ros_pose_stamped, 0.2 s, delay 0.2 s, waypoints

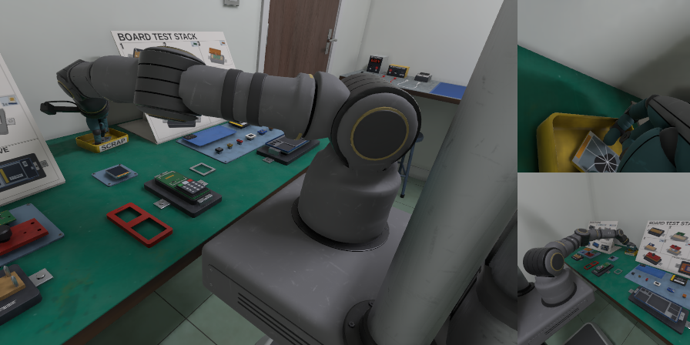R 695 47 6, 4 -3 -100, 78 -63 5, 18, tips 14 18 91, 14 60 92, 5 38 53. Base. Camera -38 381 341, 49 -72 -49, -80 -60 9
pose: {position: {x: 0.6955, y: 0.0472, z: 0.0065}, orientation: {x: 0.903, y: 0.430, z: 0.009, w: 0.023}}
gripper: {position: 0.0178}
thumb: {thumb_x: 0.0135, thumb_y: 0.0185, thumb_z: 0.0909}
index: {index_x: 0.0142, index_y: 0.0601, index_z: 0.0917}
middle: {middle_x: 0.0051, middle_y: 0.0376, middle_z: 0.0527}
base: {forward: 0.0000, left: 0.0000, turn_left: 0.000}

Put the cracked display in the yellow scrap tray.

pose: {position: {x: 0.6950, y: 0.0474, z: 0.0178}, orientation: {x: 0.903, y: 0.430, z: 0.014, w: 0.023}}
gripper: {position: 0.0222}
thumb: {thumb_x: 0.0133, thumb_y: 0.0158, thumb_z: 0.0909}
index: {index_x: 0.0142, index_y: 0.0626, index_z: 0.0918}
middle: {middle_x: 0.0051, middle_y: 0.0371, middle_z: 0.0542}
base: {forward: 0.0004, left: 0.0000, turn_left: 0.000}
